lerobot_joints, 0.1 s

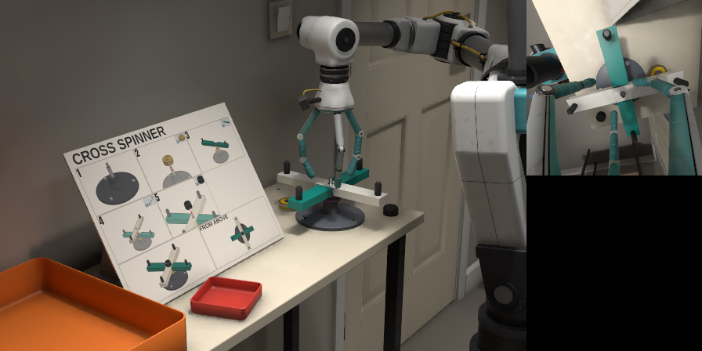R joints 102 47 -85 115 -84 96 -65, 448 -124 905, 0 0 -100, 68 -73 0, 79, tips 0 -46 199, 40 23 199, -40 23 199. Torso joints 246. Base. Camera -398 1278 1476, 56 -76 -33, -81 -59 -1
{"j1.pos": 101.8, "j2.pos": 46.9, "j3.pos": -84.8, "j4.pos": 114.6, "j5.pos": -84.0, "j6.pos": 96.4, "j7.pos": -64.6, "grip.pos": 45, "thumb_x.pos": 0.0, "thumb_y.pos": -46.2, "thumb_z.pos": 199.2, "index_x.pos": 40.0, "index_y.pos": 23.1, "index_z.pos": 199.4, "middle_x.pos": -39.7, "middle_y.pos": 22.6, "middle_z.pos": 199.4, "t1.pos": 245.8, "forward.pos": 0.0, "left.pos": 0.0, "turn_left.pos": 0.0}

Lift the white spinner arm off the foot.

{"j1.pos": 99.9, "j2.pos": 47.1, "j3.pos": -85.7, "j4.pos": 115.1, "j5.pos": -86.2, "j6.pos": 94.8, "j7.pos": -64.6, "grip.pos": 46, "thumb_x.pos": 0.0, "thumb_y.pos": -46.4, "thumb_z.pos": 199.2, "index_x.pos": 40.6, "index_y.pos": 23.0, "index_z.pos": 199.5, "middle_x.pos": -39.9, "middle_y.pos": 22.8, "middle_z.pos": 199.4, "t1.pos": 245.7, "forward.pos": -0.1, "left.pos": 0.2, "turn_left.pos": 0.0}
